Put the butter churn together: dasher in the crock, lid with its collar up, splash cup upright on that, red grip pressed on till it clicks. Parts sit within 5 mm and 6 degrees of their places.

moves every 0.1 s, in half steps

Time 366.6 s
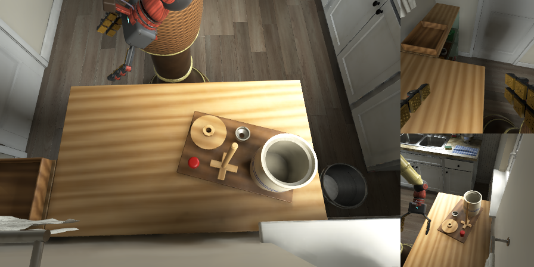C571 R435624353425565494481487597132e470491412

R497498503500500500460
R509496498500496500460
R523496490500490497460
R542496478502482496500
R561494470500474494500
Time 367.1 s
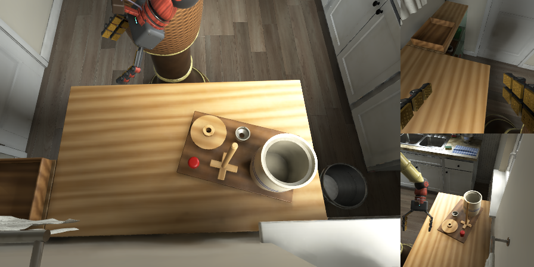C571 R442624349427567487471486595124e472491413

R576494462500468494463
R582492460502464493500
R585492457501462492500
R588490457501464492500
R588488457502464490500
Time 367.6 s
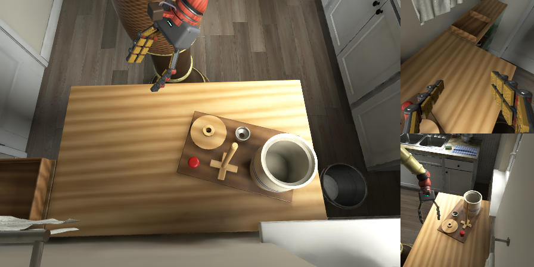C571 R465622337439571465441488580090e477490417

R588490457502462490500
R586490458501462492500
R586490458501462492500
R588490457502462490500
R588492457502462490500
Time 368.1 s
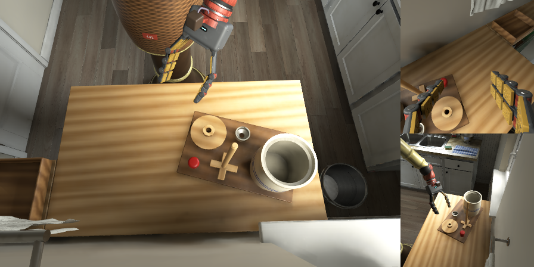C571 R490620325459576449416491554090e481489418

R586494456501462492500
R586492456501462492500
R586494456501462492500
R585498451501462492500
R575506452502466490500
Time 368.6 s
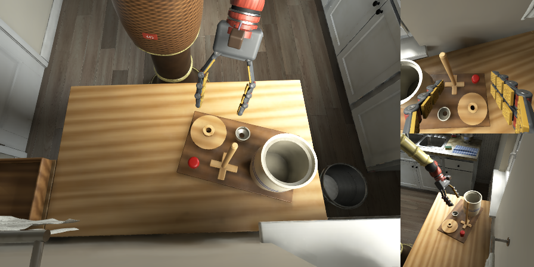C571 R514621312483578440403496523090e485491415

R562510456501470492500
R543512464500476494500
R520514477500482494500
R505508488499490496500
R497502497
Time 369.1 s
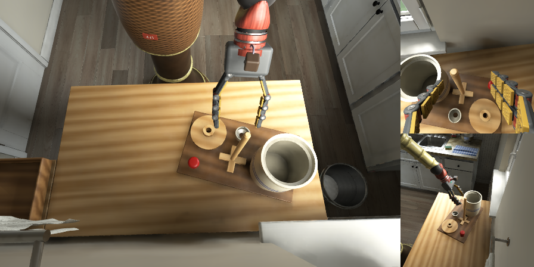C571 R522624304496579439400500506090e486494409

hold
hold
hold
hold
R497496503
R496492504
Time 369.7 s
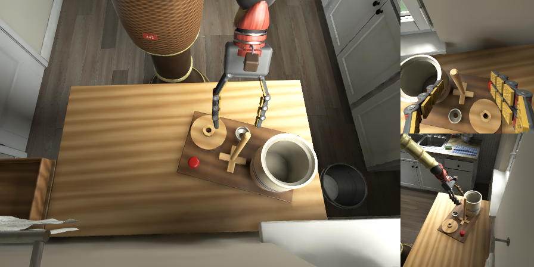C571 R522624304496579439400500506090e486495409

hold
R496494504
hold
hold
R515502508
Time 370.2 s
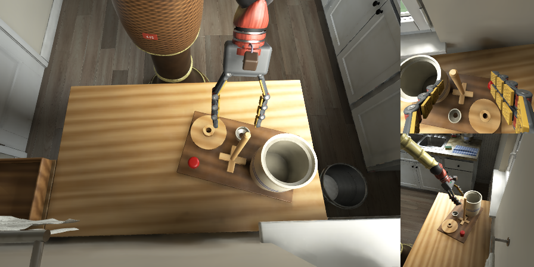C571 R522624304496579439400500507090e486494409

R532506512500498500460
R534522499500498500460
R525536483500500500460
R509548474
R499544469
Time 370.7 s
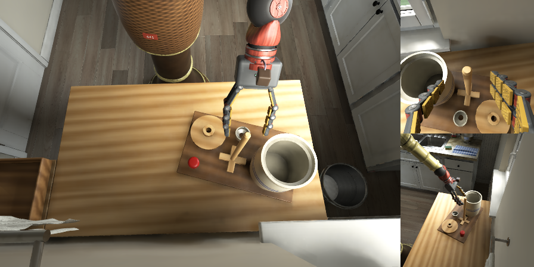C571 R529633300496580440400499506085e492501403

R494532476499500499460
R494520484499500499460
R495514491499500499462
R496512493499500499460
R498506494500500500460
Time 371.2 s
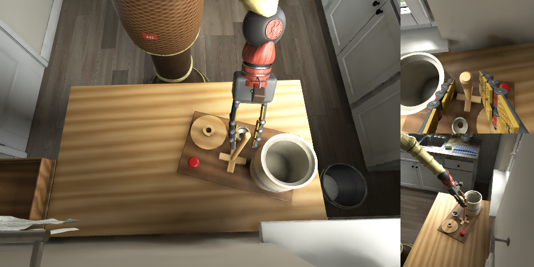C571 R528640296496579439400500506042e493507398

R497502497500500500460
R499498501500500500462
hold
R498494504
hold
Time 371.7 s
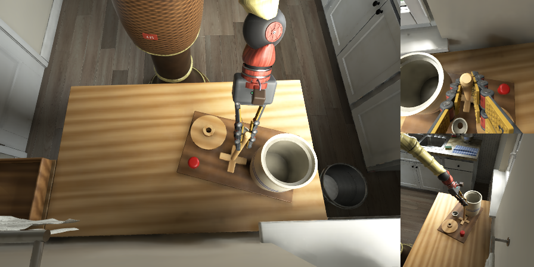C571 R528640295496580440400500506017e494507397

hold
hold
hold
R498494504
hold
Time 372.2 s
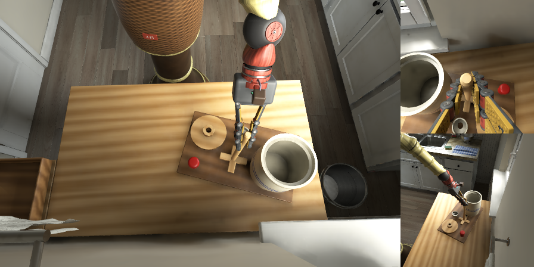C571 R529640295496580440400500506016e494507397

hold
hold
R496478504499498499500
R493454504
R491426505500496500500
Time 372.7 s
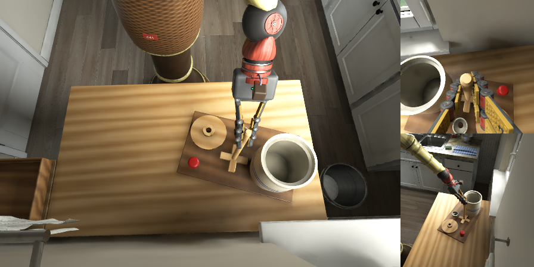C571 R528634296497579439400500505016e492504399

R490408506500494500500
R490394506500494500500
R488390505500494500500
R491386502499494501500
R494386502499494501500
